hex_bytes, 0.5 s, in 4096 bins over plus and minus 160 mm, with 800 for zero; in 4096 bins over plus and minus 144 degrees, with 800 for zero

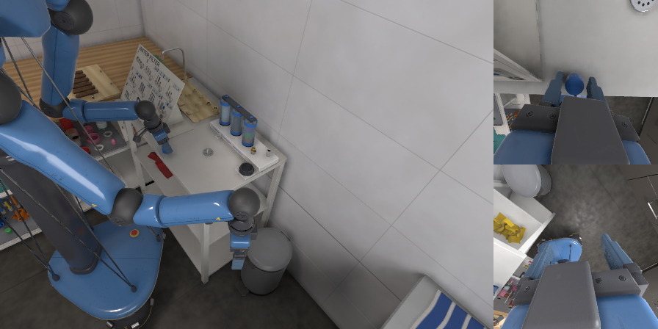R 53 774 400, 0 100 0, 4 0 -100, 94. L -262 902 938, 24 96 14, 52 0 -85, 48. Base. Camera 931, 8 72 69, 99 -11 0

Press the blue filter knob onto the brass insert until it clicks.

8008008008008008000007FB802814800800800C79800800800
